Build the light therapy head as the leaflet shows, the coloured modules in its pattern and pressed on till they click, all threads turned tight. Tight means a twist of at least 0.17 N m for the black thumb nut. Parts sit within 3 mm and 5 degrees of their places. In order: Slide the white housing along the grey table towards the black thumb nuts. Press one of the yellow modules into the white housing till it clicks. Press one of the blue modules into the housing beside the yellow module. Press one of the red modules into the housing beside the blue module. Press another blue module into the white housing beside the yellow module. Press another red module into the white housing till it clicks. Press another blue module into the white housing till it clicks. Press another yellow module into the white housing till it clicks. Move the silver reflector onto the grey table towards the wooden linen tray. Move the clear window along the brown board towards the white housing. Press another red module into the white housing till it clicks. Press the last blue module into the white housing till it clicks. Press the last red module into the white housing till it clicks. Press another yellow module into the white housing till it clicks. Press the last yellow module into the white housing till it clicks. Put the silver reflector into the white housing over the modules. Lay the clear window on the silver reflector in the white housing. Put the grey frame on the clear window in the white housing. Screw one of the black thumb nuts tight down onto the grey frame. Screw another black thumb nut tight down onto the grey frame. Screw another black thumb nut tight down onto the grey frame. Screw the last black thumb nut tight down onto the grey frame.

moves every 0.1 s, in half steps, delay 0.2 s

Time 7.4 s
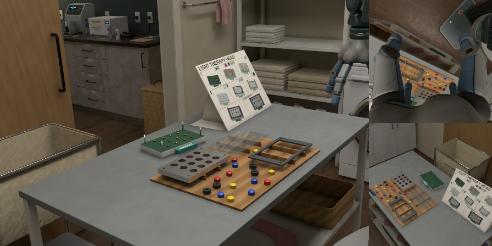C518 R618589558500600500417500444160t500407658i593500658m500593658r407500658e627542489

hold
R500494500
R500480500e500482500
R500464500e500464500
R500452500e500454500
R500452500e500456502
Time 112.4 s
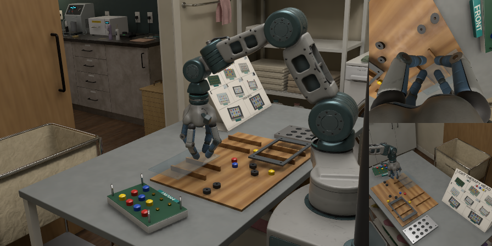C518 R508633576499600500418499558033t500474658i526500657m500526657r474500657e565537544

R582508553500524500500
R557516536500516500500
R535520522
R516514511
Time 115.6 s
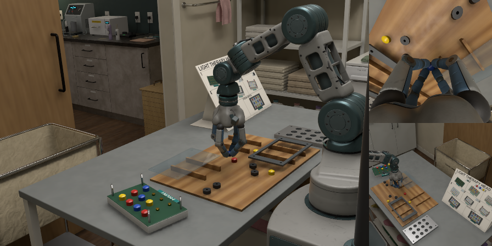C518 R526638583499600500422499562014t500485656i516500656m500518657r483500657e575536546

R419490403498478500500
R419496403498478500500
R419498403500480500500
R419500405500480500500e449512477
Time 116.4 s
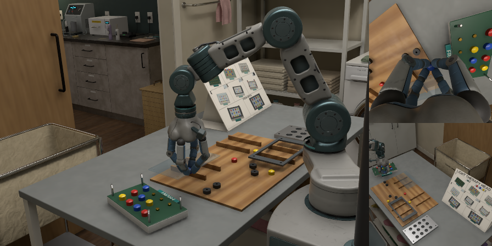C518 R493634543501600501407500537014t500485656i516500656m500518657r483500657e558536534

R423506407500480500500
R438522424500480500500
R456540448500482502500
R478546474500488502500
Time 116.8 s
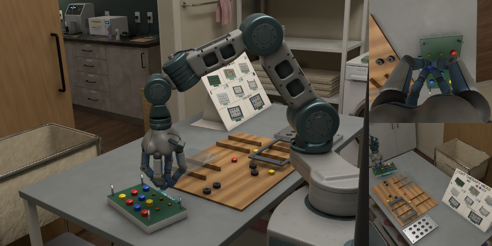C518 R476635523501600500402501522014t500485656i516500656m500518657r483500657e543538527

R493540493
R500524500
R502510502
hold
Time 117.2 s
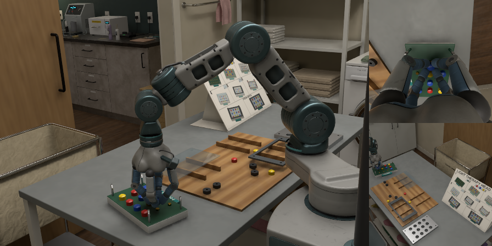C518 R472644518500600500401500515014t500485656i516500656m500518657r483500657e534542524

hold
hold
R502504500
R502508500
R502512500
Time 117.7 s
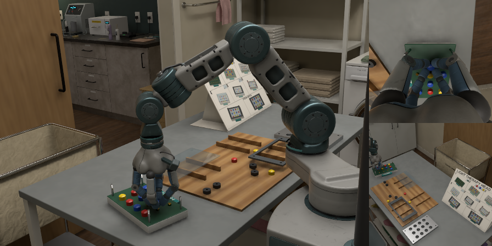C518 R472644518500600500401500515014t500485656i516500656m500518657r483500657e534543524

R502512500
R500514500
R500516500
R500520500e496516501
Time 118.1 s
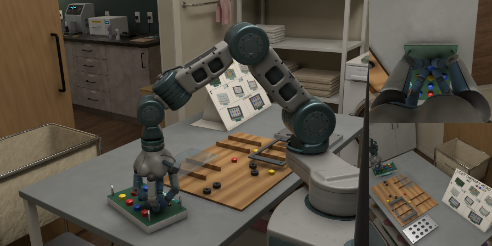C518 R472646518500600500401500515014t500485656i516500656m500518657r483500657e534543524

R500526500e494514499
Re492508499
hold
hold
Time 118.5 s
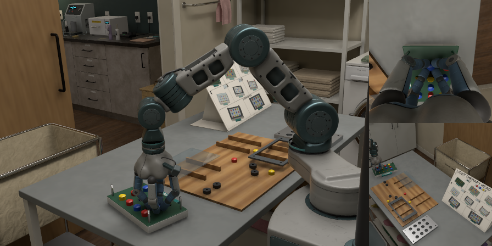C518 R472648518499600500401499515014t500485656i516500656m500518657r484500656e533544524

R500508500t500510495i485500492m500484492r516500492
R500498500t500503499i495500498m500494498r505500498
R500494500t500499500i501500500m500501500r499500500
R500488500
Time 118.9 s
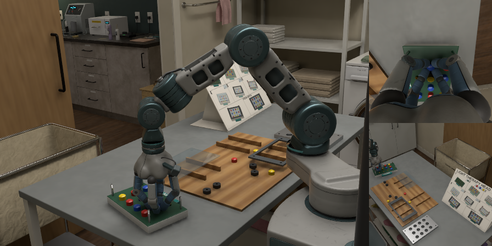C518 R472648518500600500401500515014t500485656i516500656m500518657r483500657e533544524

R500464500t500498499i502500499m500502499r498500499
R503442505t500496499i504500499m500504499r496500499
R523438532500496500500t500492500i507500500m500506500r493500500
R546446563500492500500t500493501i506500501r494500501
